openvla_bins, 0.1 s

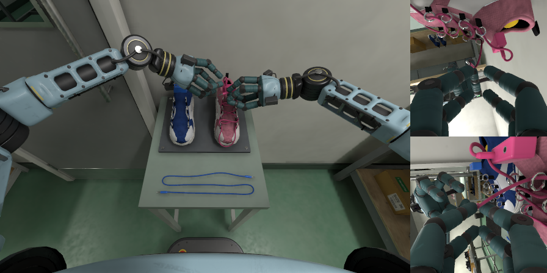R 80 -123 523, -96 8 26, 26 59 77, 1, tips 19 -9 131, 19 8 132, -19 6 131, -19 -6 131. L 29 -157 510, 86 15 49, -3 -94 35, 12, tips 19 14 131, 19 -14 131, -19 -14 131, -19 14 131. Base. Head 0 55. Camera 1370, 0 -56 -83

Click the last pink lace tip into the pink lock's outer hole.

127 127 128 135 133 117 0 128 128 128 128 128 128 128 128 128 128 128 128 127 127 127 141 126 129 26 128 128 128 128 128 128 128 128 128 128 128 128 128 128 128 128 128
